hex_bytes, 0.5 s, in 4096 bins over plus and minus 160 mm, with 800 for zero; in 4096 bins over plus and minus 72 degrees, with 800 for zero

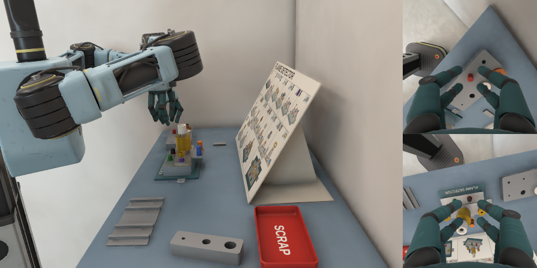R -142 253 1000, 0 100 0, 25 0 97, 25, tips 19 -21 131, 19 21 131, -19 21 131, -19 -21 131. L -155 341 1257, 0 100 0, 78 0 63, 26, tips 19 21 131, 19 -21 131, -19 -21 131, -19 21 131. Base. Camera 423, -2 31 95, 100 8 0

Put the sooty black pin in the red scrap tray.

8017F7AEA800800800C47800800800800800800800800800800800800800800800800800800C42800800800800800800800800800800800800800800800
